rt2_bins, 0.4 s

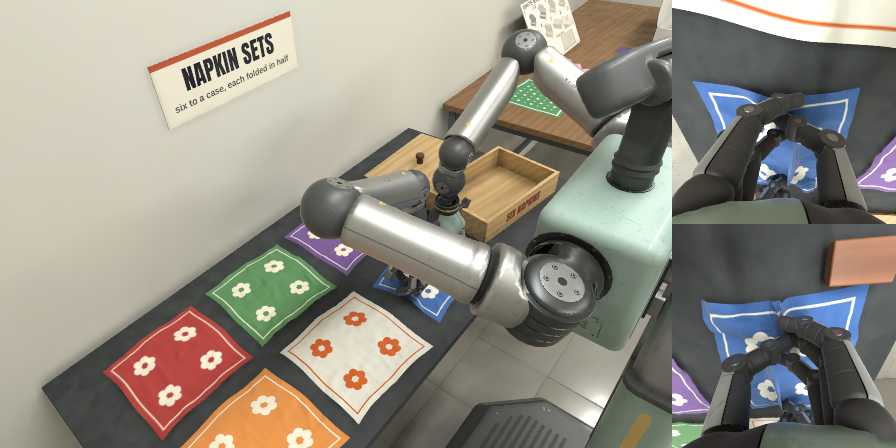R 422 -79 30, 0 -1 -100, -100 0 0, 0, tips 0 0 139, 23 2 141, 0 8 147, -23 -9 142. L 421 83 30, -1 0 -100, 100 0 -1, 0, tips 0 -2 137, 23 13 140, 0 -12 145, -23 8 143. Base. Camera -48 758 934, 55 -53 -64, -74 -67 -9

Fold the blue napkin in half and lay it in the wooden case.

0 128 128 151 128 128 128 255 128 128 128 128 127 128 128 128 128 128 128 128 127 128 151 128 126 129 255 128 128 128 128 128 128 128 128 128 128 128 128 128 128 128
